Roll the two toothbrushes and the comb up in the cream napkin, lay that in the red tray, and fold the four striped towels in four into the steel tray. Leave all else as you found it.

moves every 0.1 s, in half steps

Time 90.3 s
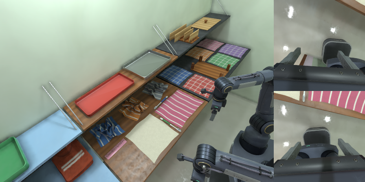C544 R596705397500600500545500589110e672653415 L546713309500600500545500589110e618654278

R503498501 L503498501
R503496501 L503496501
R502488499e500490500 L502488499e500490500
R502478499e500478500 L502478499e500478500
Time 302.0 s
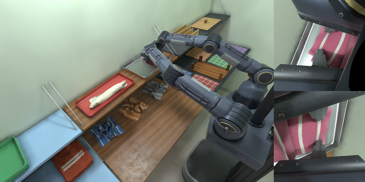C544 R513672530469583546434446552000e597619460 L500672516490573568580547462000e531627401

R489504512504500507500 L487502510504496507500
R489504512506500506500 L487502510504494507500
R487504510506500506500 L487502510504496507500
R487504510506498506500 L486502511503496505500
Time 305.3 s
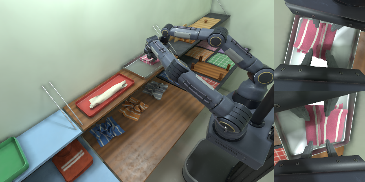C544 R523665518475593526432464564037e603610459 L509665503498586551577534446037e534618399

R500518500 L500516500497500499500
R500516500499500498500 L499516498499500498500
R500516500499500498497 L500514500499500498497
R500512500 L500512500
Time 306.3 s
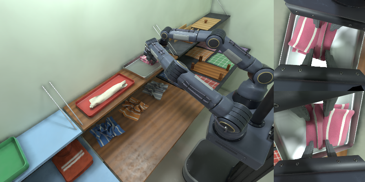C544 R522671519476594525432465564034e602613460 L508671504499587549577532445034e534621401

R503498498500500500493 L502498499500500500493
hold
hold
hold
hold
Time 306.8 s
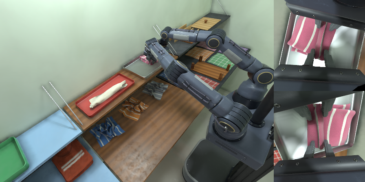C544 R522671519476594525432465564027e602613460 L508671504499587549577532445027e534621401

R502500499500500500493 L503498498500500500493
hold
R503498498500500500493 L503498498500500500493
R503498498
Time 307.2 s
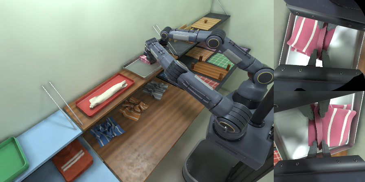C544 R522671519476594525432466564013e602613460 L508671504499587549577532445013e534621401

R503498498500500500495 L502500499500500500495
L502500499
R503500501500500500497 L502500499500500500497
hold
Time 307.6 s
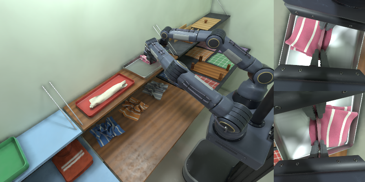C544 R522671519476594525432465564004e602613460 L508671504499587549577532445005e534621401

R504502500
hold
R503500498500500500497 L501498497500500500497
hold
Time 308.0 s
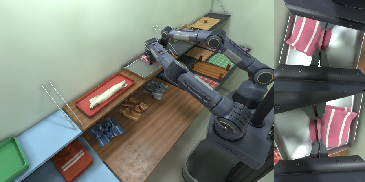C544 R522671519476594525432465564004e602613460 L508671504500587549577532445004e534621401

hold
R504498500 L502498496
R508492497501500502500 L506492494499500503500
R510486494502500503500 L507486493500498504500
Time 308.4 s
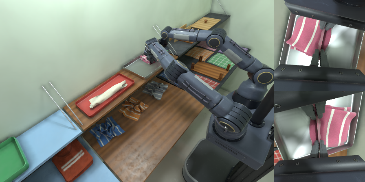C544 R522670518475594525432465564004e602612460 L509670504499587549577532445004e534621400

R514484492502500503500 L511484491501498506500
R513486490503500505500 L511486488501498506500
R513488487503500508500 L514490484501498506500
R517492485503500508500 L517492485503498508500
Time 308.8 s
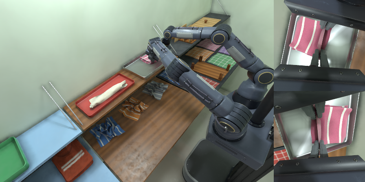C544 R525668516471592526434461564004e606605457 L511668502494586550576536446004e534616397

R521496485503500508500 L520494483503498508500e498480475
R523496483503500508500 L522496482503498508500
R524496482503500508500 L522496482503496508500
R523498483504500507500 L519498481503496508500
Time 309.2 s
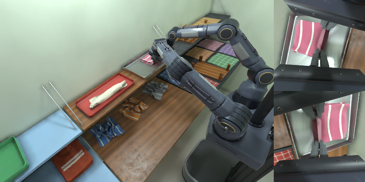C544 R529667513466590528436456563004e612598454 L515667498488585552575542449004e535610391

R521500485503500505500 L520502483
R518502487502500503500 L517504485502500503500
R514506489499500503500 L515506486499500503500
R514508489499500503500 L513508487
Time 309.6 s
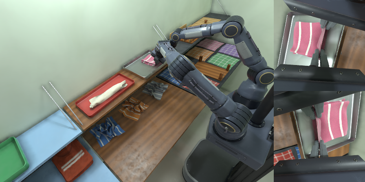C544 R532669510464589529437454563004e616594452 L518669496486584552574544449004e536607388

R514510489 L513508487499500503500
R513510490501500502500 L511510488
R510506494
hold
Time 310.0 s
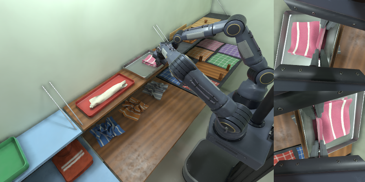C544 R533670509463588529438453562004e617592451 L519670494485584552574545449004e537605387

L502500499
hold
R503500501500502500509 L503498498500498500509
R503492498499502503500 L505490497499498503500
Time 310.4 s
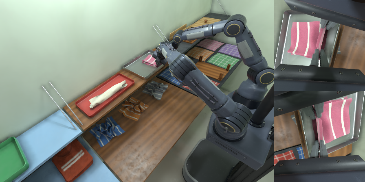C544 R533670509463588529438453563004e617592451 L519670494485584552574544450004e537605387

R507480496500500504510 L506478494499498506510
R507476493501500506509 L506476494501500506507
R506482494502500503518 L507482496502500503508
R502488496501500502500 L503490498
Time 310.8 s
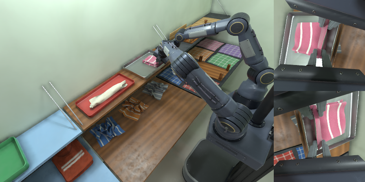C544 R534667508460587530439451563013e620590450 L520667493482583553573547450014e538602386

R501492497501500502510 L503492498501498502510
R504490495 L505488497
R509484492499500503500 L509484492499500503512
R514478489 L514478489
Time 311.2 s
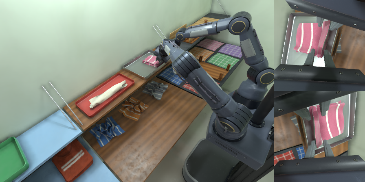C544 R535664507459586530440450563024e622589449 L521664492481583552573548451026e539601385

R517474485498500501503 L518476484498500501500
R522468482498500501500e519484486 L518466479498500504500
R524458482 L517458475494500506500
R532452483 L520452471493500507500
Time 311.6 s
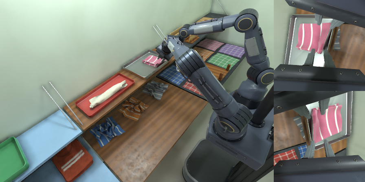C544 R539657504458586529441450563027e627585447 L524657488478584550571549449026e542597382

R536450482 L519452467493500507503
R540456482498500497500 L521456461489500505500
R542464481496500493503 L522464456485502502504
R543472478494498490500 L524472455482502502500
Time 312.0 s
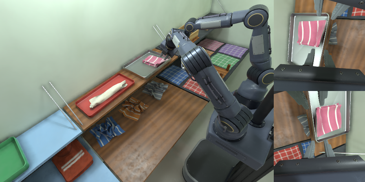C544 R547649500461588527439453564027e635580444 L528649480476587543569547445030e546592377

R546478476494498490500 L524478452480502503500
R538484481495498492500 L522484463484502501500
L512492481
R503498498
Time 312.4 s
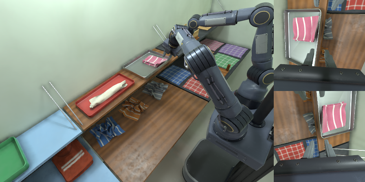C544 R553647497464590524436458565030e640579444 L531647474476590536568542440030e549589375

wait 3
L502498499
hold
hold
L502498499
hold
hold
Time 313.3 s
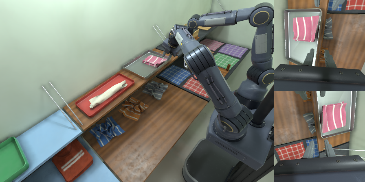C544 R553647497465590524436458565030e640579444 L531647474476590536569542440030e549589375

R520520490501496497500 L515520486498496501500
R537542484500492496500 L525542472494494501500
R545554481500490496500 L531554466491492501500e500500496
R540556484500492496500 L527556471493492500500
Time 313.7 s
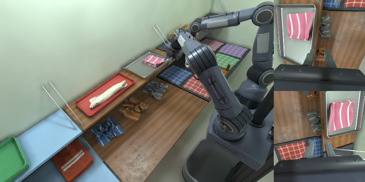C544 R558654495466591522433459562030e644578444 L535654470474591532570540441030e549589374

R532562491500490493500 L519564478493492500500
R527566497500490493500 L514568484491492501500
R520574506500490496500e480508513 L510572494494492501500
R515576509502490499500 L506576499496492500500
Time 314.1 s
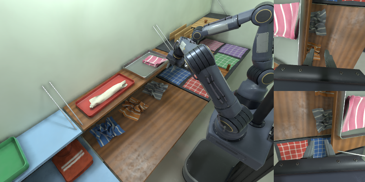C544 R564668495468593520427462557030e643578446 L538668467472593526574538444030e549590377

R513584513503490501500 L503584501498492501500
R513590513503490501500 L503590501498490501500
R511592514502490499500 L505590504498492501500
R510594515502488499500 L505594504498492501500
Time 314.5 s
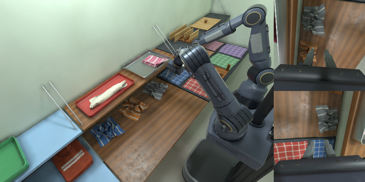C544 R566684497467592519423462552030e636583452 L538683468470593523577537448030e548595386

R508594516503488501500 L502596503498492501500
R507594515503490501500 L502594503498490501500
R505586511503490501500 L502584503501492502500e494540551
R501582513503490501500 L501582502501492502500e495542548
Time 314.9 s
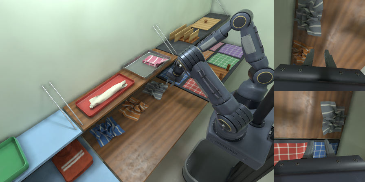C544 R567705501466592518419461544030e629591463 L538705469468593519580537452030e547602397

R496576517503490505500 L496578505501492502500e496544547
R491568520503490508500 L492570510501492502500
R485566526504490510500 L487568513502492503500
R476566534505490511500 L480566517502492503500
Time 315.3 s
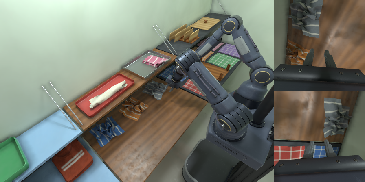C544 R565721505461590517418457537030e625601475 L537721471466592518582539457030e547611406

R466562540505492511500 L473564521502492503500
R459558544505492511500 L468562527502492503500
R453556549505492511500 L462560531501492506500
R450556552505492511500 L462556533503492505500
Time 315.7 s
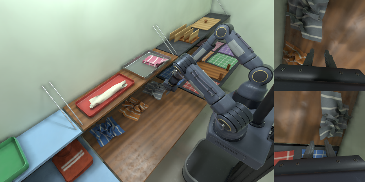C544 R557734515453587517419450531030e624617488 L530734477462591517583541462030e547623415

R447550555505492511500 L459552533502492503500
R447544552504492510500 L459546533502494503500
R465526534 L473528521
R489506512502498503500 L492508505
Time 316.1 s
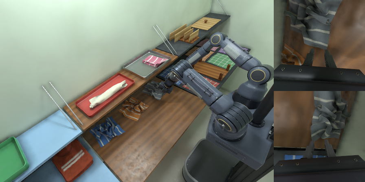C544 R547743525447583516421445526030e624633496 L523744484459590516584544466030e546634419

hold
hold
hold
hold
R498500497
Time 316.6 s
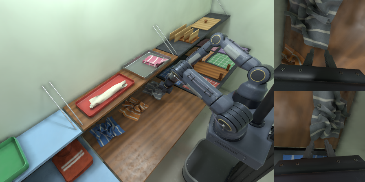C544 R547743525446583517421444525030e625634496 L522744484459590516583544466030e546634419

hold
hold
hold
R480518506499500498500 L485520507
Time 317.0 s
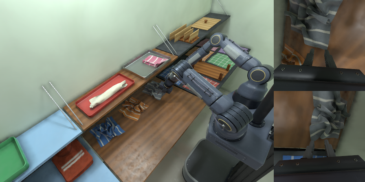C544 R547743525446583517421444525030e625634496 L522744483459590516583544466030e546634419

R462538512498500497500 L471540514499498498500
R460546511499500494500 L468546513
R469536507500500496500e465546486 L478534509501500497500
R485524502 L489524505
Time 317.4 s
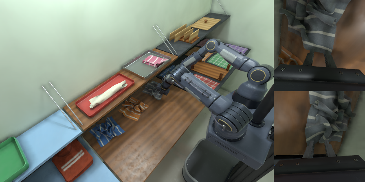C544 R540751528449585516419447526030e618644495 L517752486460591515584542467030e544644421

R496518500 L496518500
R497512499 L497512499
R497508499 L499508498
hold
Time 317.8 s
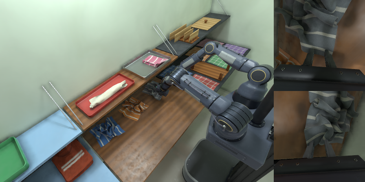C544 R539754528449585516420447526029e617647494 L516755487461591516584542466030e544647421

hold
hold
hold
R511504488499504494500 L502502492499502498500
R521504480496508490500 L504502483497506495500
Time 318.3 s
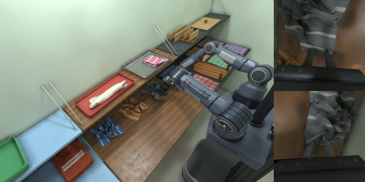C544 R540754527451586516419449528029e616646494 L516755486461591516584542465030e544647421

R528504473494512487500 L506502472499508494500e476494480
R533506474494512487500 L506502468499508494500
R536506471496512486500 L505502464497508495500
R540506470496512486500 L506502461496510493500
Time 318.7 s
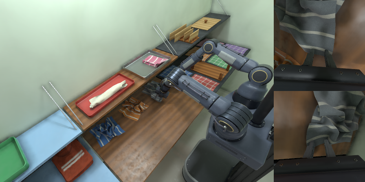C544 R545755522460590517417456536029e611640489 L517755480466593516584537460030e540644417

R546506464493514485500 L507502451495512492500
R549506462490516485500 L505504445495514492500
R553506457490518485500 L506504437495516492500
R560506456492520484500 L505504429494516490500
